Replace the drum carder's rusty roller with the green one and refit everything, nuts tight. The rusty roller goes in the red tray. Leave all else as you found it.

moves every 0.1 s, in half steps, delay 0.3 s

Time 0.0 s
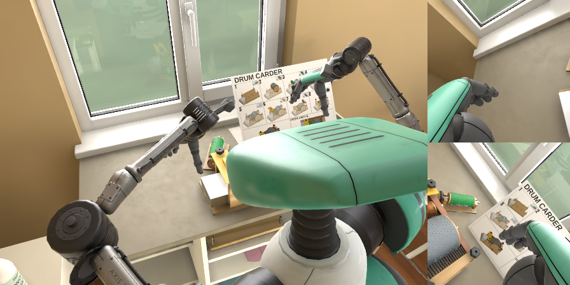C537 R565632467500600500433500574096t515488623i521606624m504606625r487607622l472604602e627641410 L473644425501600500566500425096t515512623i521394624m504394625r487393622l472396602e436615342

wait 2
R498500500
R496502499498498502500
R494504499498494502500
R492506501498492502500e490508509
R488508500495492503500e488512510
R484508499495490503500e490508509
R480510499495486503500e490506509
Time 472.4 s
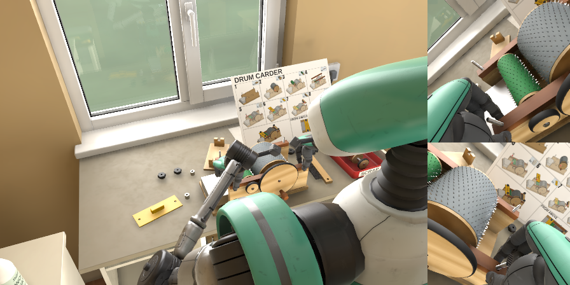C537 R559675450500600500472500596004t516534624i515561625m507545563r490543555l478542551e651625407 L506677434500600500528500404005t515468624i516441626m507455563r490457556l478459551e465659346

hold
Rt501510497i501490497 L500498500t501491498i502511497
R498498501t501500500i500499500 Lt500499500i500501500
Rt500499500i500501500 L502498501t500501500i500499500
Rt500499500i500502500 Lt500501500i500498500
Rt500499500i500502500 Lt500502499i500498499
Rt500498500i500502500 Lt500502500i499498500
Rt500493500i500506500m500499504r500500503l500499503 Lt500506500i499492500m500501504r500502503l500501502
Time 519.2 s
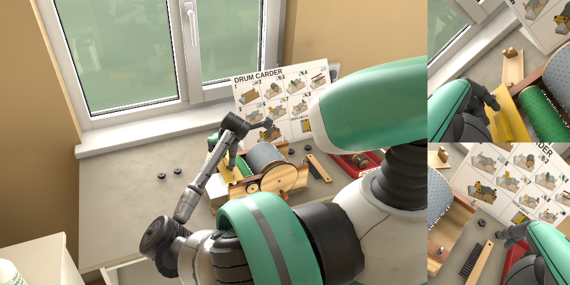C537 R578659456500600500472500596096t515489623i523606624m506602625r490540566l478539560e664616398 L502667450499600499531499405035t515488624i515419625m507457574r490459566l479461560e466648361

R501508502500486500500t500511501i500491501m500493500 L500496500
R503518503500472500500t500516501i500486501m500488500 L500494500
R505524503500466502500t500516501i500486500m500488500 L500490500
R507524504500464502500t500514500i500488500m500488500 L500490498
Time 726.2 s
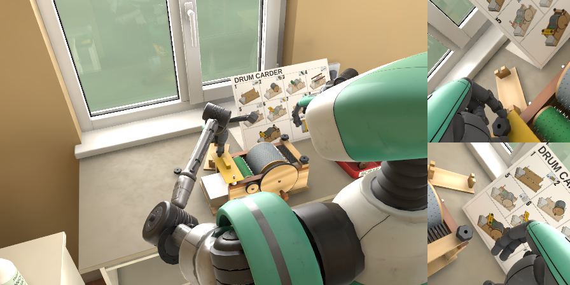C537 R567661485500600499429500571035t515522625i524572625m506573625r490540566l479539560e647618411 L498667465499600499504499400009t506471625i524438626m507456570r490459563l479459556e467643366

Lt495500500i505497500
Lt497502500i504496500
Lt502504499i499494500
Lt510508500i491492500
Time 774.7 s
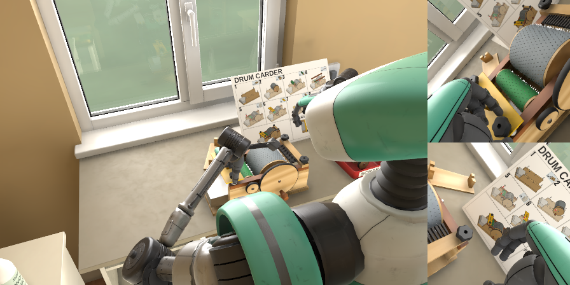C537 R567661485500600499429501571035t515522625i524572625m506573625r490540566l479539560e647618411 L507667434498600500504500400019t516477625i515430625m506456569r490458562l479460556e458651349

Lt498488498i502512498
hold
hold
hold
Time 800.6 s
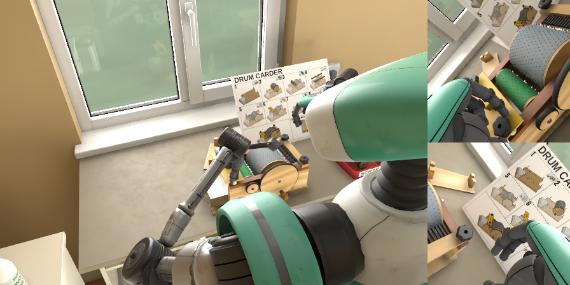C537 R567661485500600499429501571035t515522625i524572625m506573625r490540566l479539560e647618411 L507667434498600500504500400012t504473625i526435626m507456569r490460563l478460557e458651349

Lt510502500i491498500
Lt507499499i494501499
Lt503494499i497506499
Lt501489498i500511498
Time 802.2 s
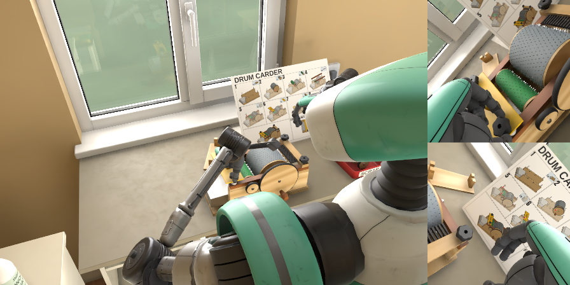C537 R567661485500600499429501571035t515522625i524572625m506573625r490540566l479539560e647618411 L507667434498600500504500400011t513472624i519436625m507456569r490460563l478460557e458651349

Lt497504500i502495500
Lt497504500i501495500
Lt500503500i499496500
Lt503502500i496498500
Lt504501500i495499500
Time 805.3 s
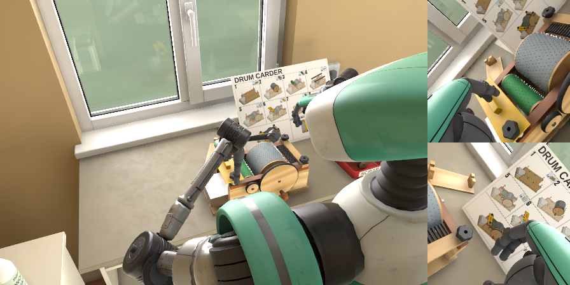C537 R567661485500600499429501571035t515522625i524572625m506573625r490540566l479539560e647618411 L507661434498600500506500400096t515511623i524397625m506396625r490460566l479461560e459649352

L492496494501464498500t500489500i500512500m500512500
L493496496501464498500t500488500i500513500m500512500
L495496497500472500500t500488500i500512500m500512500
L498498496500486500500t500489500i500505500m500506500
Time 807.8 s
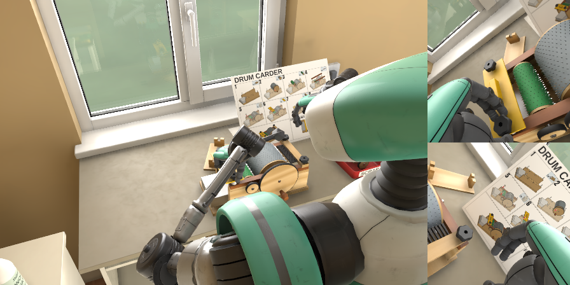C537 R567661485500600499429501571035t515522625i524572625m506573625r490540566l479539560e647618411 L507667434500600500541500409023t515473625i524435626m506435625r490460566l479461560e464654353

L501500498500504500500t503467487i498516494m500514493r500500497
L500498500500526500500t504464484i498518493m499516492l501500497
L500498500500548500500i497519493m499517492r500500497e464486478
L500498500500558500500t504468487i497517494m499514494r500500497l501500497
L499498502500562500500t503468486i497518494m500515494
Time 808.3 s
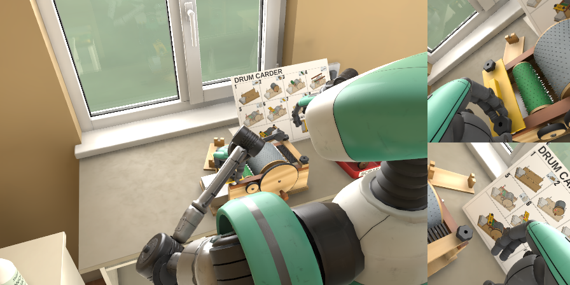C537 R567661485500600499429501571035t515522625i524572625m506573625r490540566l479539560e647618411 L507667434500600499529499404018t516470624i525436625m505437624r491460563l479461557e463653352

L501498503500562500500t501466485i497519493r499500497l500500498
L502498501500560500500l500500498
L502498501499560497500r500499497l500500498
L503500502499562497500
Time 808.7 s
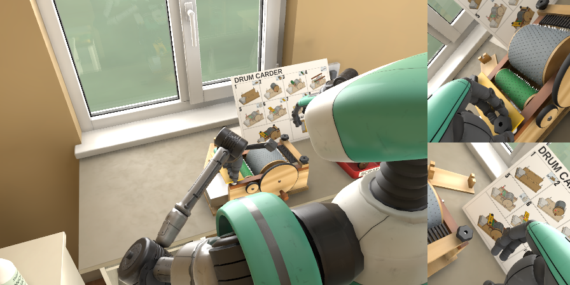C537 R567661485500600499429501571035t515522625i524572625m506573625r490540566l479539560e647619411 L507667434499600499489499401018t519470624i525437625m505438624r491460560l479461554e456650347

L503500502500562500500t497466485r500499498l500499499
L504498501500562500500
L504498501498562499500
L504500501498558499500t494466484m501511494r499499499l500499499
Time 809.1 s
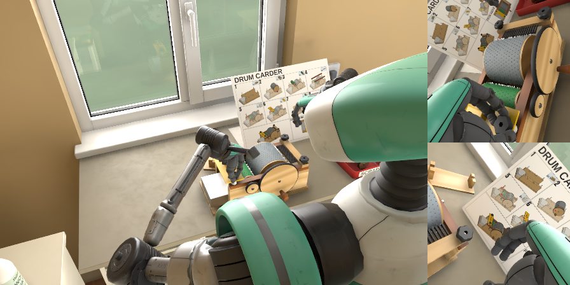C537 R567661485500600499429501571035t515522625i524572625m506573625r490540566l479539560e647619411 L507667434499600500447499415017t522470624i524436625m504440624r490459557l479460552e452646346

L506498499500544500500
L501498498500492500500t491466484m501510495r500498499l500499499
hold
Lt490466484
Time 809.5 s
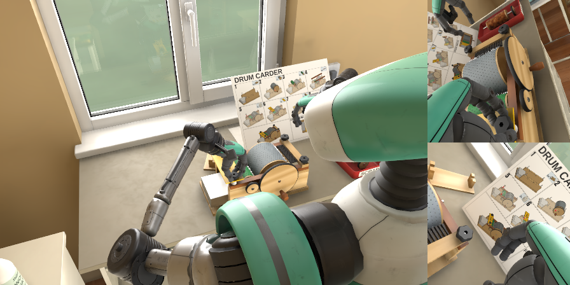C537 R567661485500600499429501571035t515522625i524572625m506573625r490540566l479539560e647619411 L507667435499600500419499442016t523470624i524436625m505440624r490458556l478459551e453644350

L502500501
hold
Lt496474490i498514495m500509496
L501500498t497491498i499505499m500503499
L499500497t500501500i500499500m500499500
Li500499500
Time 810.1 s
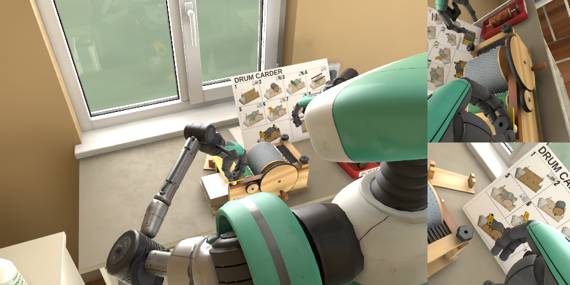C537 R567661485500600499429501571035t515522625i524572625m506573625r490540566l479539560e647619411 L507667434500600500425500434019t521471624i524436626m505439624r490457556l478459551e452645349

Lt499501500i500498500m500498500
Lt499502500i500498500m500498500
Lt498506500i500495500m500494500r500501501l500501501
Lt496507500i500493500m501490500r500501502l501503503
Lt496505500i500496500m502491501r500502506l501502505
Lt496502500m501496501r500501504
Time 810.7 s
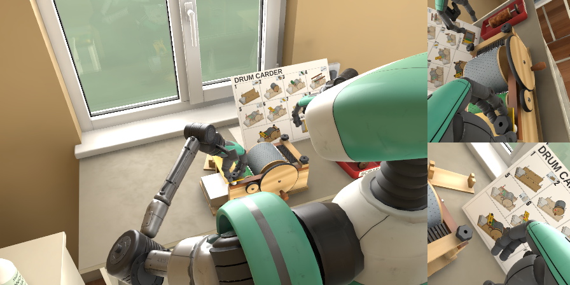C537 R567661485500600499429501571035t515522625i524572625m506573625r490540566l479539560e647619411 L507667434499600500424499435024t521473624i524433626m505435625r490457556l478459551e452645349

L500488500m501500500
L500472500r500502503l500500502
L499466502500492500500m500501500r500502503
L498472503500480500500r500501503l500500502
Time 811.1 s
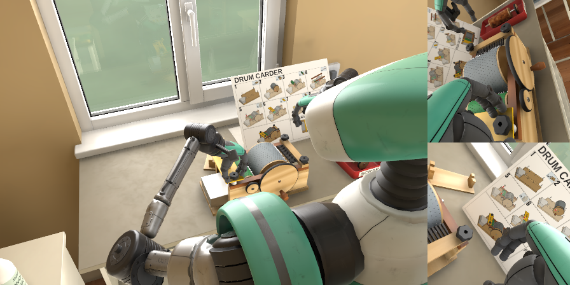C537 R567661485500600499429501571035t515522625i524572625m506573625r490540566l479539560e647619411 L507667434499600500424499435037t516479624i524428626m506426625r490459561l479461556e452644349

L497480508500470500500
L496486514500466500500r500499501l500500502
L493492517500466500500r500499501
L492494519502464501500r500499501
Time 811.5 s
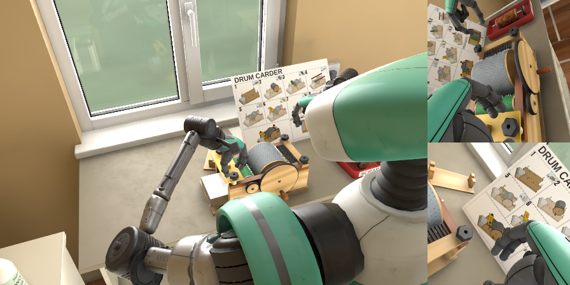C537 R567661485500600499429501571035t515522625i524572625m506573625r490540566l479539560e647619411 L506661435499600499431499427036t516479624i524428626m506428625r490461564l478461558e452643350

L494496520502464501500
L495496518500464500500
L493498517500464500500
L492498519502464501500
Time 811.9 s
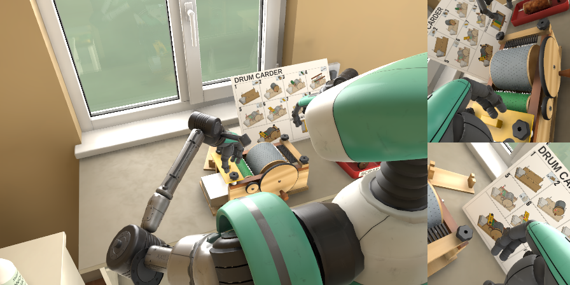C537 R567661485500600499429501571035t515522625i524572625m506573625r490540566l479539560e647619411 L505659439499600500453499412036t516479624i524428626m506428625r490460565l478461559e453643351

L494500520502464501500
L495500518500464500500
L493500517500464500500
L492498519502464501500
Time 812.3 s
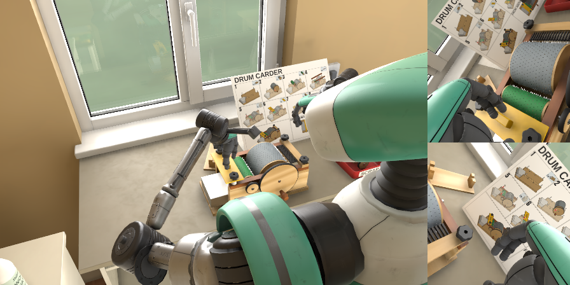C537 R567661485500600499429501571035t515522625i524572625m506573625r490540566l479539560e647619411 L503659443500600499479499402036t516479624i524428626m506428625r490460566l478461559e455643354

L492498519502464501500
L495500518500466500500
L494500520500466500500
L492498519502464501500
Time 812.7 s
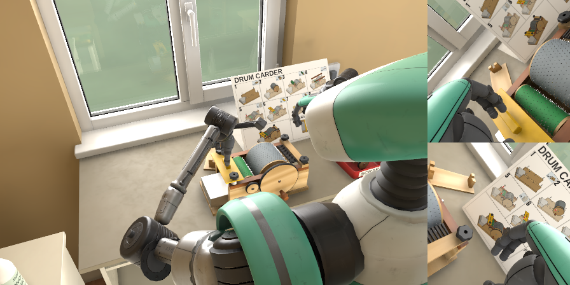C537 R567661485500600499429501571035t515522625i524572625m506573625r490540566l479539560e647619411 L502659447500600500506500400036t516479624i524428626m506428625r490460566l478461559e459644358

L492498519501464503500
L493500517499464502500
L495500518500464500500
L494500520502464501500
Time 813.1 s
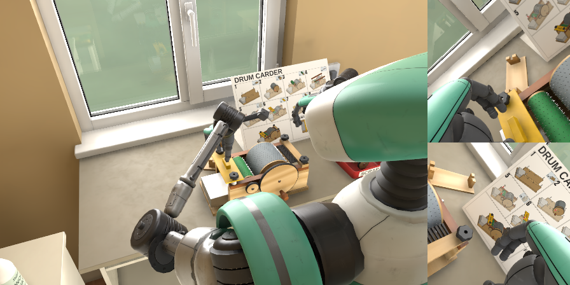C537 R567661485500600499429501571035t515522625i524572625m506573625r490540566l479539560e647619411 L500659451500600500533500406036t516479624i524428626m506428625r490460566l478461559e464643363

L492500519500464500500
L493498517500464500500
L495498518502466501500
L495500518501466503500e527482525
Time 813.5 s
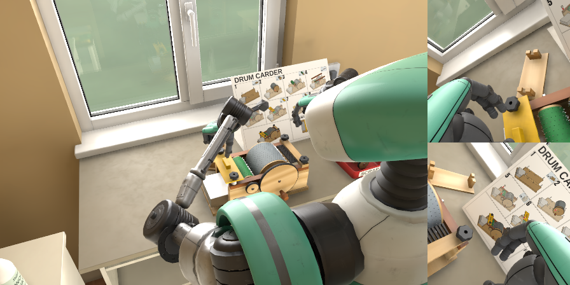C537 R567661485500600499429501571035t515522625i524572625m506573625r490540566l479539560e647619411 L498659456501600499560499420036t516479624i524428626m506428625r490460566l478461559e470642369

L493500517500464500500e523474527
L493498517500464500500e520470528
L496498514500476500500e514476519
L498498506500490500500
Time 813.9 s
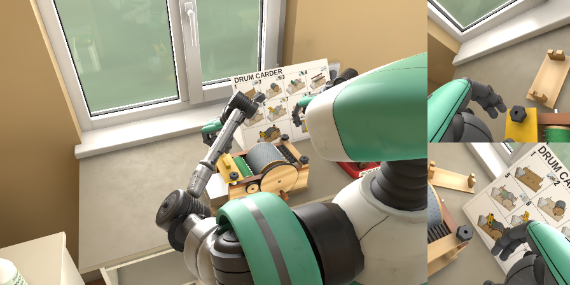C537 R567661485500600499429500571035t515522625i524572625m506573625r490540566l479539560e647618411 L497659460500600500579499439036t516479624i524428626m506428625r490460566l478461559e476638375

hold
hold
L498500499
hold
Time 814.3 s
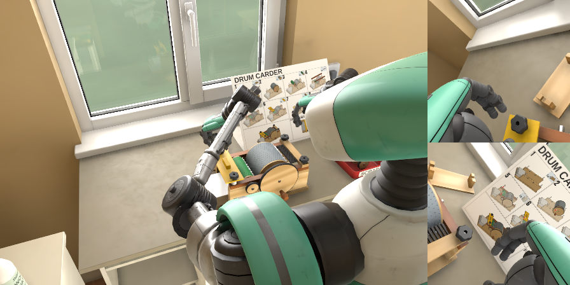C537 R567661485500600499429501571035t515522625i524572625m506573625r490540566l479539560e647618411 L496659462501600499586499449036t516479624i524428626m506428625r490460566l478461559e478635377

hold
L497500501
hold
hold
L502500501
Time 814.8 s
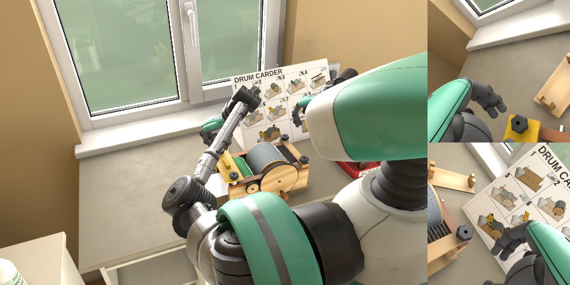C537 R567661485500600499429501571035t515522625i524572625m506573625r490540566l479539560e647618411 L496659462501600499586499449036t516479624i524428626m506428625r490460566l478461559e478635377

L507506512
L511514519502500501500
L510522517
L508528510
L502528504
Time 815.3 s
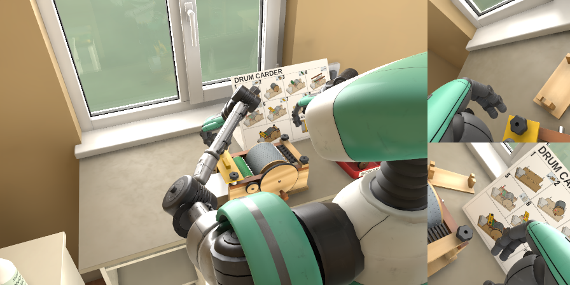C537 R567661485500600499429501571035t515522625i524572625m506573625r490540566l479539560e647618411 L497660464501600500586499449036t516479624i524428626m506428625r490460566l478461559e480635378

L500522500
hold
L501502498
L501500498
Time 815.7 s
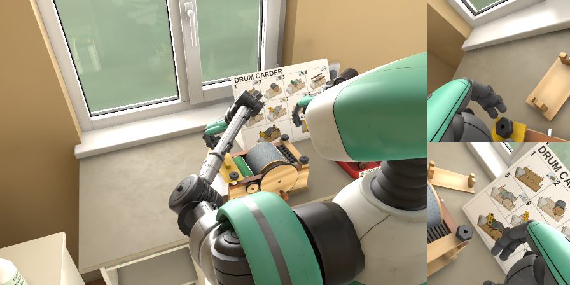C537 R567661485500600499429501571035t515522625i524572625m506573625r490540566l479539560e647618411 L498666466500600500586500449036t516479624i524428626m506428625r490460566l478461559e481637378

hold
hold
hold
hold
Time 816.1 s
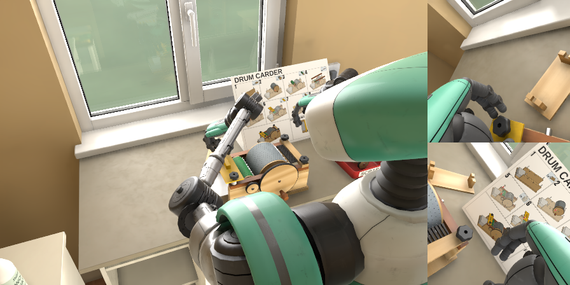C537 R567661485500600499429501571035t515522625i524572625m506573625r490540566l479539560e647618411 L498667466500600500586500449036t516479624i524428626m506428625r490460566l478461559e481637378

hold
L501498498
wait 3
L498500499t499495500i499506500m500505500
L497500498
L497500498t500495500i500506500m500505500
Lt500496500i500506500m500505500
Lt500496500i500506500m500505500
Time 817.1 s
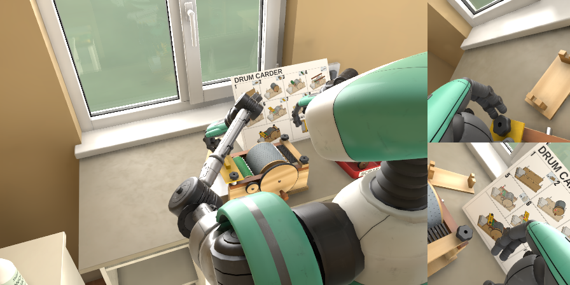C537 R567661485500600499429501571035t515522625i524572625m506573625r490540566l479539560e647618411 L498667466500600500586500449029t515476624i524432626m506431625r490460566l478461559e481637377

Lt500496500i500501500m500505500
Lt501493498i499505498m500503498
Lt502480494i498512496m500509496r500500498l501500498
Lt503474491i498515495m500512495r500500497
Lt502476491l501499497
L500498500500512500500t503475491i498515495m499512495r500500497
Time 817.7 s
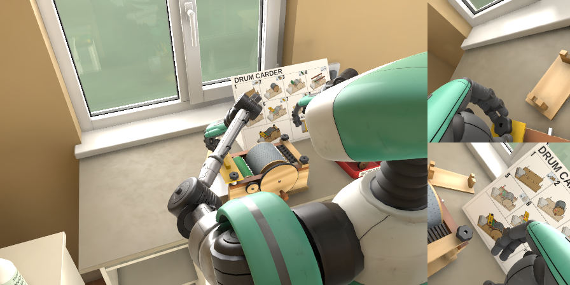C537 R567661485500600499429501571035t515522625i524572625m506573625r490540566l479539560e647618411 L498667465500600500586500449020t515471624i524436626m506436625r490460564l479461558e481637377

L500498500500538500500r500500497l501500498
L499498502500556500500l500500498
L499498502500560500500t502472489i496516494m500513494r500500497l500500498e449504473
L499498502500552500500t500468487i496518494m500513494l500500498
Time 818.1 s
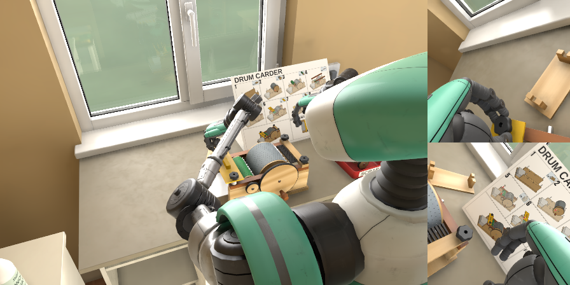C537 R567661485500600499429501571035t515522625i524572625m506573625r490540566l479539560e647618411 L498667465500600500578500438018t516470624i525437625m506437625r491460561l479460556e478638376

L501498503501536498500t500465484i496520492m500514493r499499497l500499498
L502498501501524498500t498465484l500499498
L502498501500520500500
L501498503500520500500t497466484r500499499l500499499
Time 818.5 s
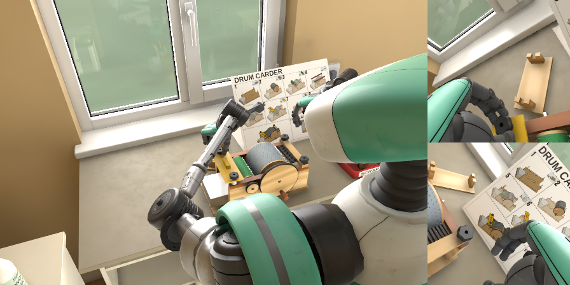C537 R567661485500600499429501571035t515522625i524572625m506573625r490540566l479539560e647619411 L497667465500600500551500414018t520471624i524437626m505439624r490460558l479460553e469639371

L501498503500522500500
L500500500500494500500
Lt496466485i497520493m500513494r500499499
hold
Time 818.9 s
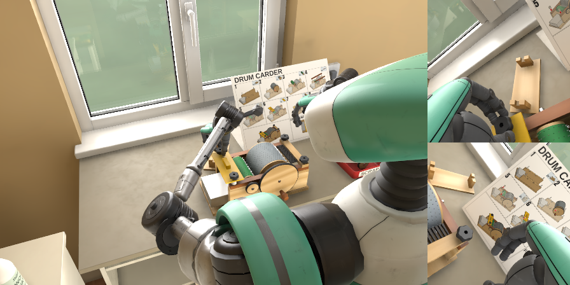C537 R567661485500600499429500571035t515522625i524572625m506573625r490540566l479539560e647619411 L497667465500600500537500407017t519471624i524437626m505439624r490458557l478458552e467639369

hold
hold
L500500500t497478492i498512496m500509496
L501498498t499496499i500502499m500502499
Lt500501500i500499500m500499500
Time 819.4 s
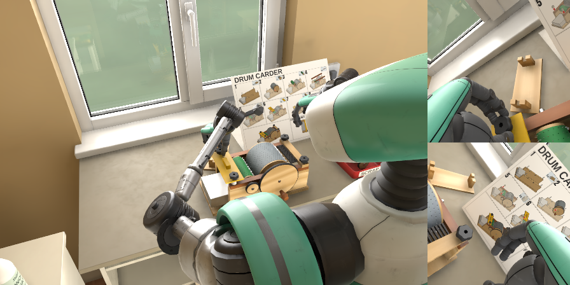C537 R567661485500600499429501571035t515522625i524572625m506573625r490540566l479539560e647619411 L497667465500600500544500410018t518471624i524437626m505438625r490458556l478458551e468639370

Lt500502500i500499500m500499500
Lt499502500i499499500m500498500
Lt499502500i500498500m500498500
Lt499506500i499493499m501492500r500501502l500501501
Lt498506500i499492499m501490500r500501504l501503503
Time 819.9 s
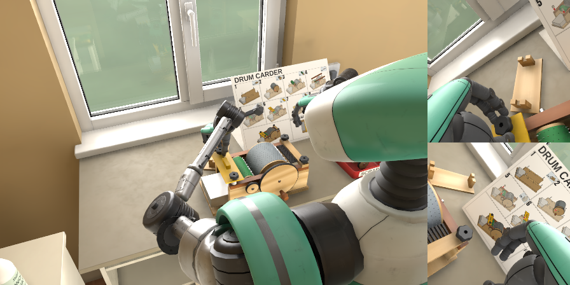C537 R567661485500600499429501571035t515522625i524572625m506573625r490540566l479539560e647619411 L497667465500600500543500410022t518473624i525435626m505436625r490458556l478458551e468639370

L498500499t498504500i500495499m501494500l501502505
R504494501 L498490499i500499500m501499500r500501506l500500504
R512488503 L500474500t499500500l500500503
R523482506 L500456500r500501505
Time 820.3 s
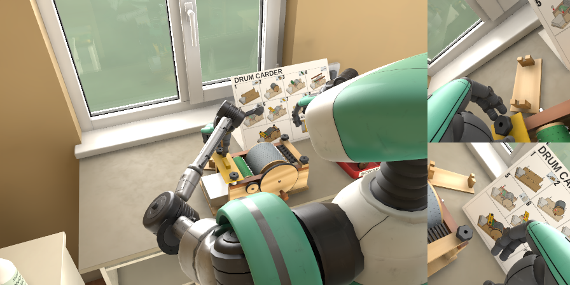C537 R567661485500600499429501571035t515522625i524572625m506573625r490540566l479539560e647619411 L498667465500600500543500410036t517478624i523427625m506427625r490459559l479461554e468639370

R529478507 L501442498r500500502l500500502
R535472509 L501428498r500500502
R540468512 L500414500l500500502
R542466513 L500410500
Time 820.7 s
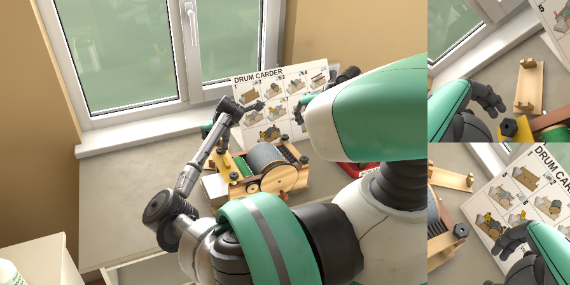C537 R571657486500600499429500571035t515522625i524572625m506573625r490540566l479539560e649617410 L497658465500600500543500410036t515479624i524428625m506428625r490460565l478461558e468636371

R541466511 L503412499e503452521
R538470508 L500420500l501500500
R530474508 L500432500
R523482508 L500450500
